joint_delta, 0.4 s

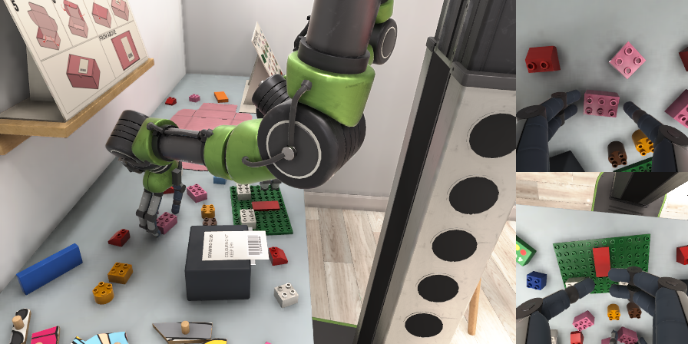R joints -61 -25 110 -32 -113 -52, 211 -106 827, 1 -3 -100, -30 95 -3, 17, tips 0 -18 130, 12 16 131, -12 16 130. L joints -23 -1 80 41 -74 88, 415 8 774, 6 -2 -100, -23 -97 0, 62, tips 0 39 146, 12 -38 147, -12 -42 147. Torso joints 729. Base. Camera 103 621 1281, 15 -85 -50, -98 -20 3

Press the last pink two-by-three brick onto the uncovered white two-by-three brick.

R501500500500500500501t500499500i500500500m500501500 L503522479497469522498t500500500i500499500m500504500 B500500500
